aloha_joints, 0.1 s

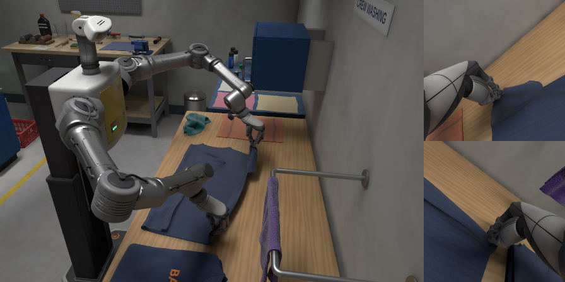R joints 60 68 -78 116 -143 64 -94, 559 -264 867, 0 0 -100, 99 -15 0, 0, tips 17 41 135, 25 54 136, 8 56 137, -11 51 132. L joints 78 61 -86 92 -119 46 -126, 691 213 948, 1 0 -100, -99 15 -1, 0, tips 18 -47 134, 26 -53 135, 3 -51 135, -11 -51 131. Torso joints 762. Base. Camera 624 -1138 1749, -9 86 -51, 99 10 1
[1.353, 1.061, -1.495, 1.604, -2.068, 0.809, -2.202, 0.00, 0.018, -0.047, 0.134, 0.026, -0.053, 0.135, 0.003, -0.051, 0.135, -0.011, -0.051, 0.131, 1.050, 1.183, -1.368, 2.020, -2.499, 1.125, -1.637, 0.00, 0.017, 0.041, 0.135, 0.025, 0.054, 0.136, 0.008, 0.056, 0.137, -0.011, 0.051, 0.132, 0.762, 0.000, 0.000, 0.000]

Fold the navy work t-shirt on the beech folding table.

[1.371, 1.123, -1.487, 1.711, -2.068, 0.850, -2.165, 0.00, 0.022, -0.080, 0.117, 0.019, -0.032, 0.126, 0.006, -0.041, 0.129, -0.011, -0.052, 0.131, 1.054, 1.201, -1.363, 2.062, -2.493, 1.149, -1.626, 0.01, 0.022, 0.078, 0.117, 0.020, 0.034, 0.126, 0.005, 0.040, 0.129, -0.011, 0.052, 0.132, 0.762, 0.000, 0.000, 0.000]
